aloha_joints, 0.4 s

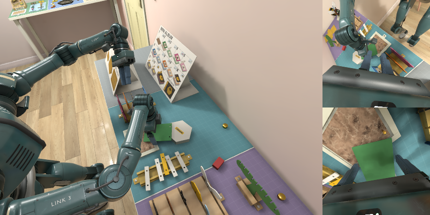R joints 72 2 -76 63 -119 93 -95, 546 10 25, 11 -6 -99, 46 89 0, 107. L joints 81 44 -62 78 -59 96 -115, 495 168 233, -21 -66 -72, -49 71 -51, 26. Torso joints 357. Base. Camera 434 -433 711, 22 62 -75, 91 -40 -7
[1.418, 0.767, -1.085, 1.359, -1.024, 1.671, -2.001, 0.24, 1.261, 0.037, -1.329, 1.095, -2.080, 1.617, -1.659, 0.97, 0.357, 0.000, 0.000, 0.000]

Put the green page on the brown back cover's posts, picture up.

[1.418, 0.767, -1.085, 1.359, -1.023, 1.671, -2.001, 0.24, 1.256, 0.035, -1.333, 1.090, -2.083, 1.609, -1.661, 0.97, 0.357, 0.000, 0.000, 0.000]
